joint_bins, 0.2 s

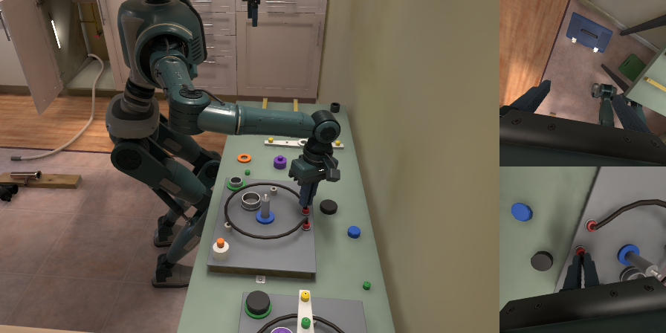R joints 93 85 -103 84 -92 88 -113, 366 -574 78, -13 -5 -99, -92 -36 14, 7. L joints -17 113 25 106 113 -89 25, 387 402 249, 0 0 -100, 0 -100 0, 110. Torso joints 280. Base. Camera 109 -1303 741, 12 80 -59, 99 -15 0

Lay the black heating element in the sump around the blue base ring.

126 127 127 127 128 125 128 0 128 128 128 128 128 128 128 255 128 128 128 128
